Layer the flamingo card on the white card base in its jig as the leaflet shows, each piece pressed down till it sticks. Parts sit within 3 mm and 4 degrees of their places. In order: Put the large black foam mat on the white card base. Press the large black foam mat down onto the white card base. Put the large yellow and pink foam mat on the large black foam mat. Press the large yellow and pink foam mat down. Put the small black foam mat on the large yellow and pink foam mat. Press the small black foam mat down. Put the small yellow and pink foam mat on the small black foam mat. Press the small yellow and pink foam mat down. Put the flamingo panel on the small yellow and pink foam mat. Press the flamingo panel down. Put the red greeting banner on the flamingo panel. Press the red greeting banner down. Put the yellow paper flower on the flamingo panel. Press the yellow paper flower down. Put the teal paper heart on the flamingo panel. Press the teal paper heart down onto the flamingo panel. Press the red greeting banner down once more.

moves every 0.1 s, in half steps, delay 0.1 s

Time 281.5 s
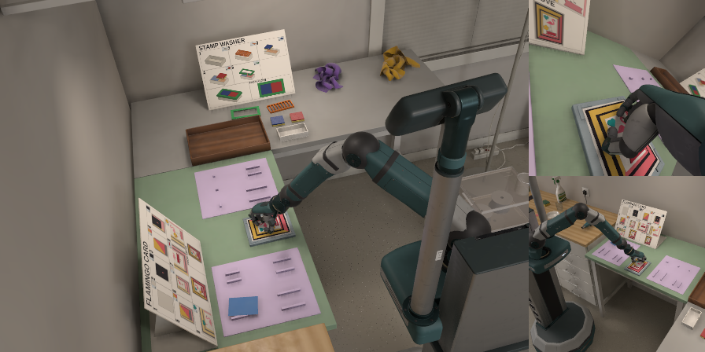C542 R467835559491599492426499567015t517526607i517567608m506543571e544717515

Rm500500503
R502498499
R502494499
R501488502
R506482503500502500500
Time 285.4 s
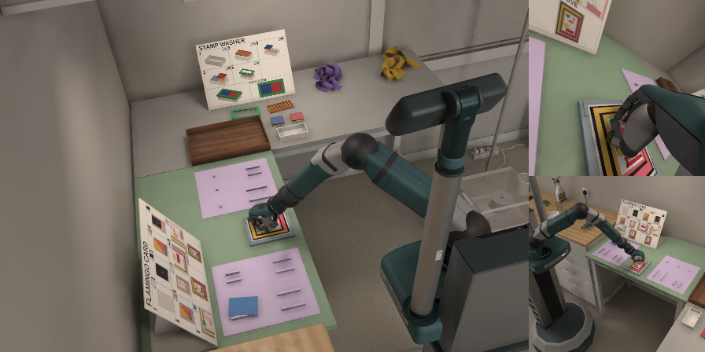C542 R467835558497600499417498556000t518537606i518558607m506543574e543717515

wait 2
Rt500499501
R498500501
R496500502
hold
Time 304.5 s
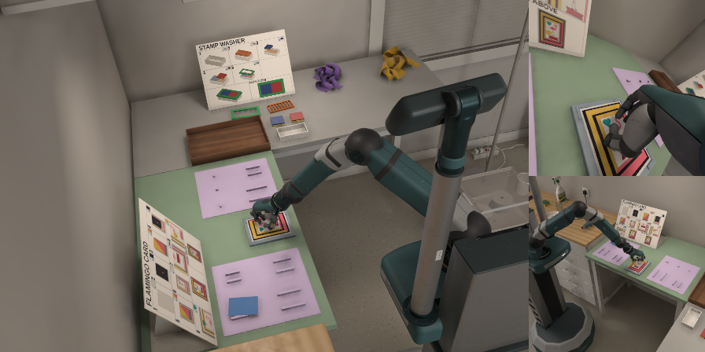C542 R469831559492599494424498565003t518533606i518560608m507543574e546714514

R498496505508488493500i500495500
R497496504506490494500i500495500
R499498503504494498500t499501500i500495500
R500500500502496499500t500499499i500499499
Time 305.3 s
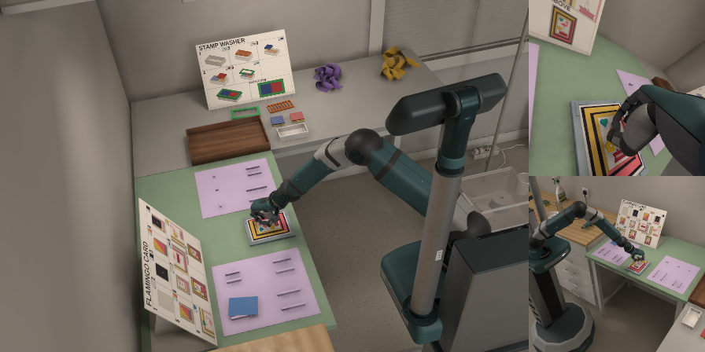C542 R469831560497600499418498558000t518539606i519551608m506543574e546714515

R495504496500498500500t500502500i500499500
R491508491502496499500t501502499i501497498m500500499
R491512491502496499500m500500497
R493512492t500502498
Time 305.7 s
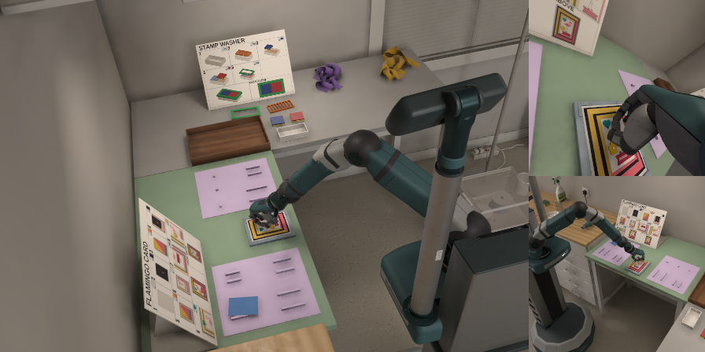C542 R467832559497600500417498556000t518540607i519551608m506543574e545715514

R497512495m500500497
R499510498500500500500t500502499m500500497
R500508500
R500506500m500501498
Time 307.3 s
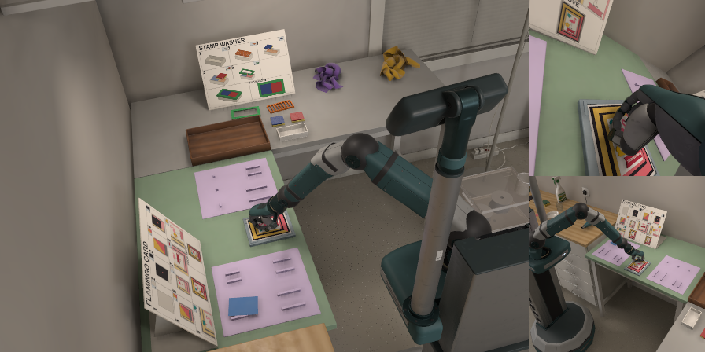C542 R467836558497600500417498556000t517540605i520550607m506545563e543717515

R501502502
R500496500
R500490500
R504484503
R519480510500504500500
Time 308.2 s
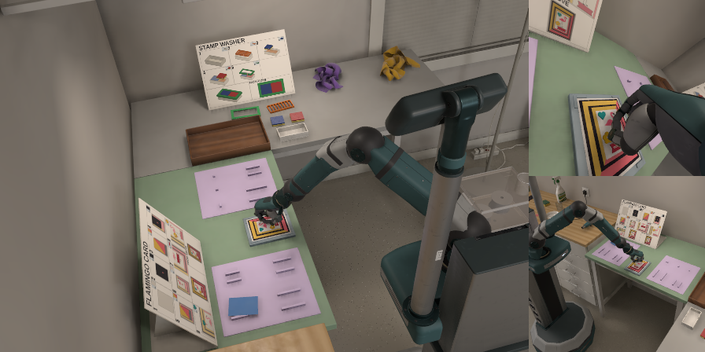C542 R473831562497600500419498559000t517540606i519550607m506545563e547712516

R527504517500506500500t502505498i501495498m500500499
R514504508t501501499i500499499
Rm500499502
Ri500500499m500499504
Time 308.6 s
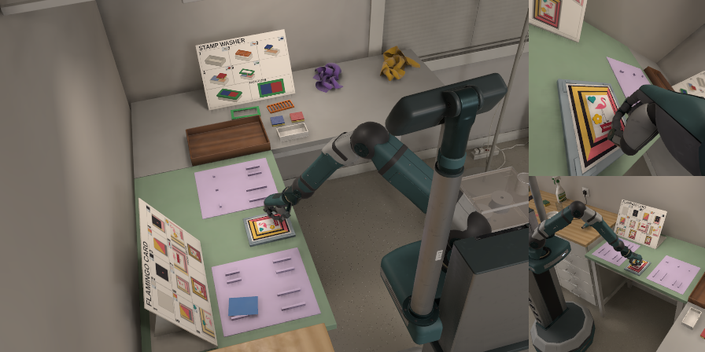C542 R480832566497600500422498563000t517540606i520550607m506545562e550711518

Rt500501499m500499505
R501500502
R501504502
R500510500m500500501
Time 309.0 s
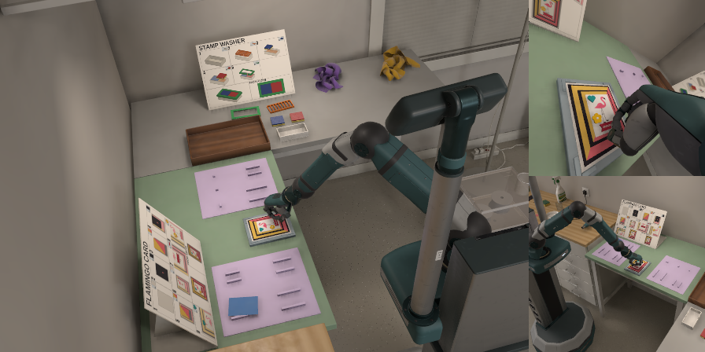C542 R480832566497600500422498563000t517539606i519551607m506544567e550711518

R500512500
R500510500m500500501
R500508500
R500508500
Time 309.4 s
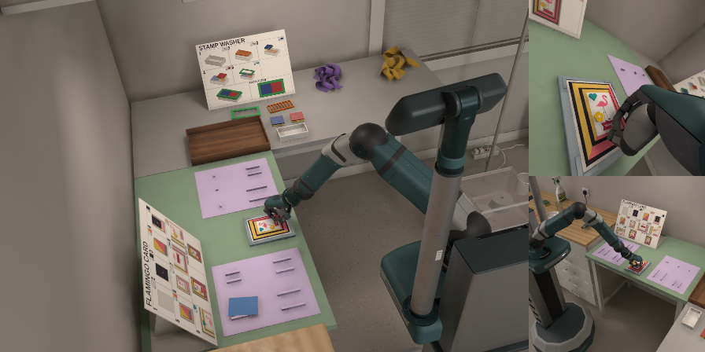C542 R480834566497600500422498563000t517539606i519551607m506544567e549713519

R500506500
R500506500
R502506499t501503499i501497499
R502506499t501506498i501495498
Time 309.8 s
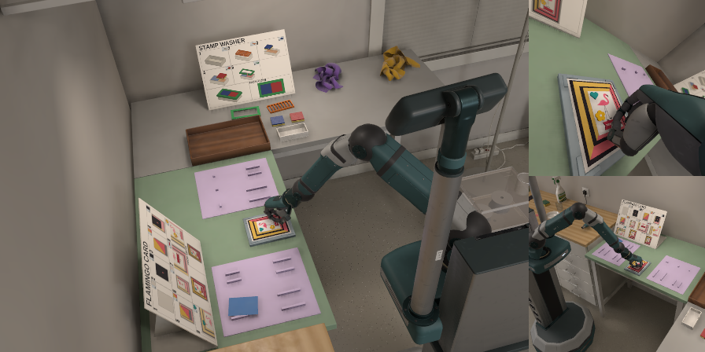C542 R480836566497600500422498563000t517539605i520551607m506544568e549714519

Rt501507497i501494497m500501498
Rt501507497i500493497m500500497
hold
Ri500494497m500500497
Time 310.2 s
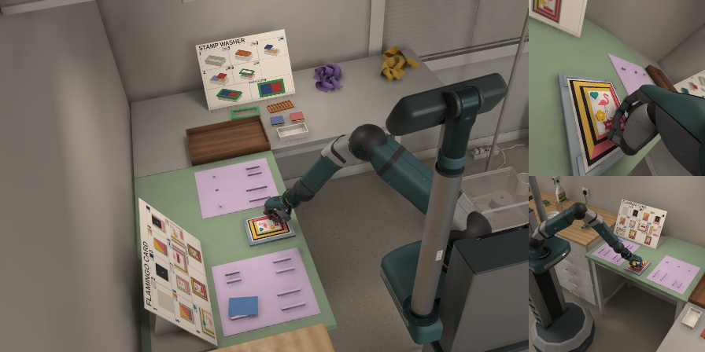C542 R480836566497600500422498563000t517540605i521550606m506544566e549714519

hold
Ri498496498m500501498
hold
hold
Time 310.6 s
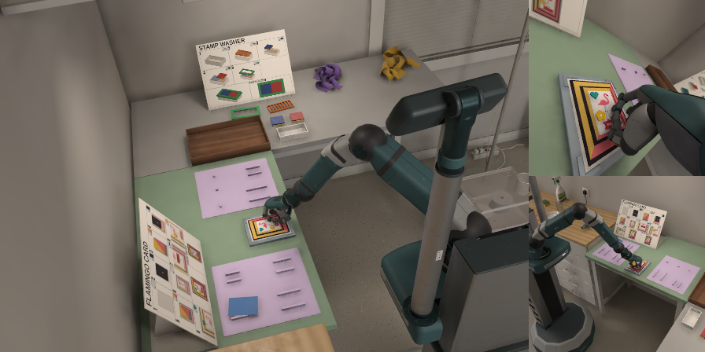C542 R480836566497600500422498563000t517540605i522549606m506544563e549714519

R501508502i500495497
hold
hold
hold
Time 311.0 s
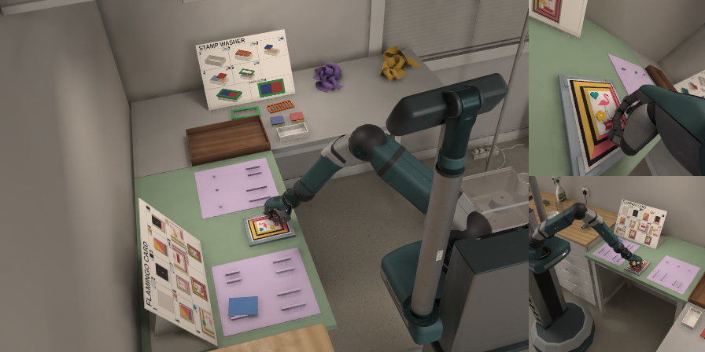C542 R480836566497600500422497563000t517540605i521550606m506545563e549714519

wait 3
R502502499
R502494499
R500480500
R500466500
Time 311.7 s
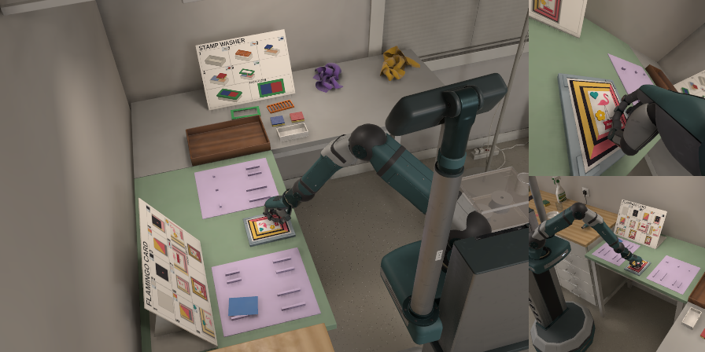C542 R480835566497600500422498563000t517541605i521550607m506545563e549713519

R500474500
hold
hold
R504480498497504504500
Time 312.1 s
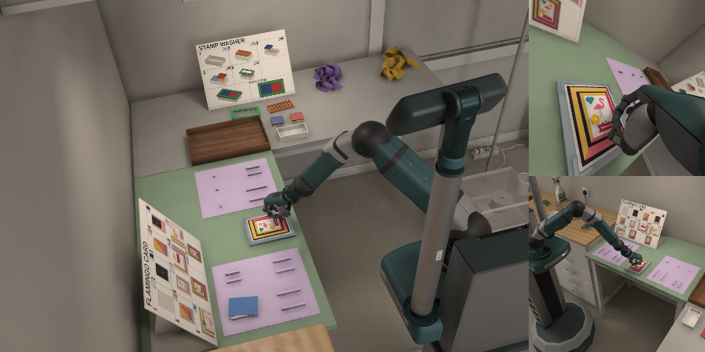C542 R480831566497600500422498563000t517541605i521550607m506545563e550710518

R510460492496510509500t500498502i498502501m500499502
R514456488495518516500t498483509i496519508m500500506
R519464485491524521500t497471510i497530509m500499510
R519466485490526524500t498473507i496531507m500499509
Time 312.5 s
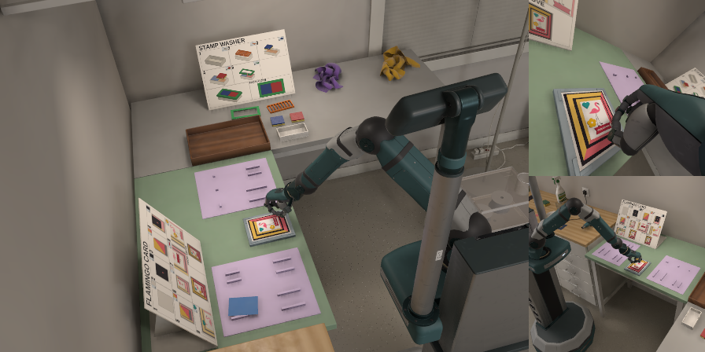C542 R481824565491600498427494568000t516537608i520554609m506544565e553705516

R521466484488526525500m500500505
R520468482488526525500t500493500m500500502
R520470482487526526500i499502500m500500501
R520470482487524526500t499499500
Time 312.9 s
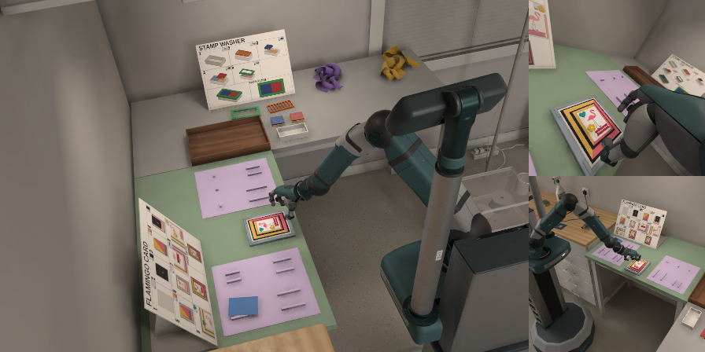C542 R485817561472596494443489582038t514511615i516584616m506544573e558698512

R520468482488524527500t501499500
R522468481488522527500
R522468481488522527500
R520470482486522528500
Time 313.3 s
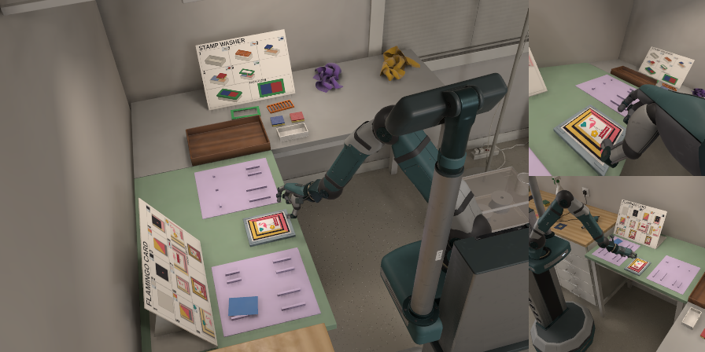C542 R489810557452587492461487591040t515509615i515584616m506543574e563693509

R520470482486520528500
R520470482486520528500
R520470482483518527500
R517470481483518527500
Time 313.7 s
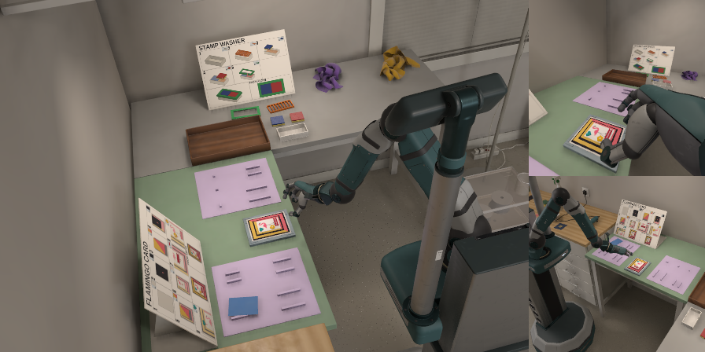C542 R492803554434575492478491597040t515509615i515584616m506543574e566689507

R515474482485514527500
R513480486489512522500
R509486491493508515500
R504492495
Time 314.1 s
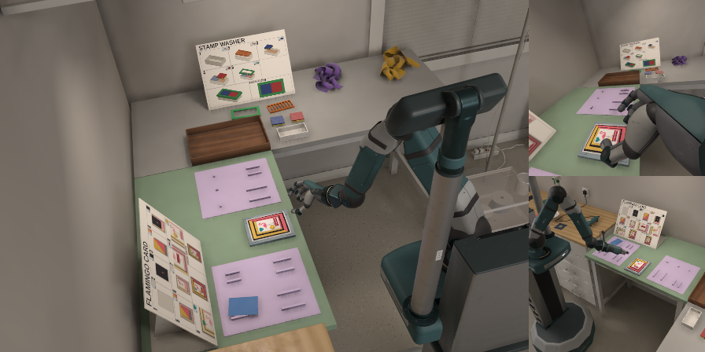C542 R495797550420560493490498600040t515509615i515584616m506543574e569687504

R501496497
R499500498500500500500
R500500500
hold
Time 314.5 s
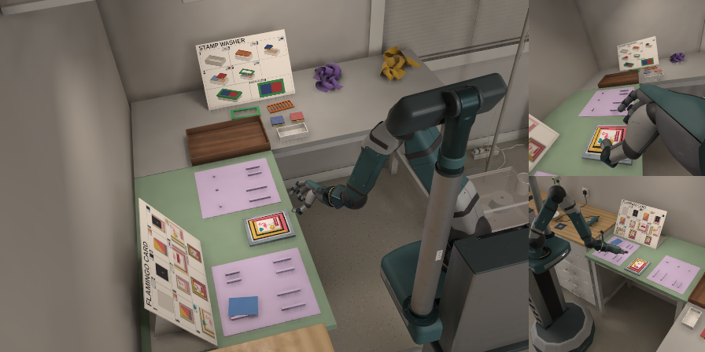C542 R496796550418557494492500600040t515509615i515584616m506543574e569687504

hold
hold
hold
hold
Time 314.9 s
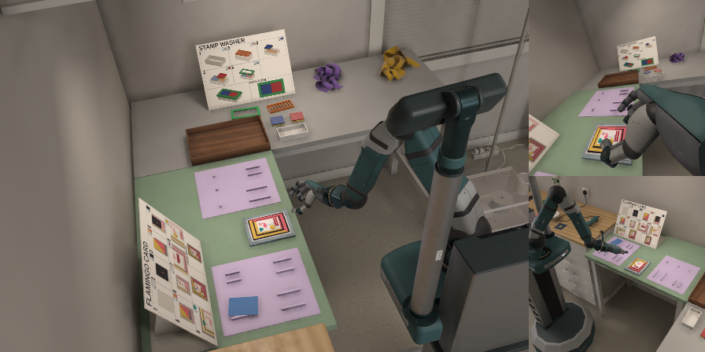C542 R496796550418557494492500600040t515509615i515584616m506543574e569687504

hold
hold
hold
hold
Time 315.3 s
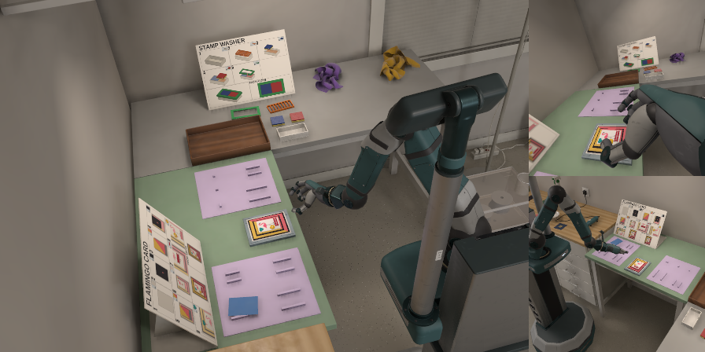C542 R496796550418558494492500600040t515509615i515584616m506543574e569687504

done
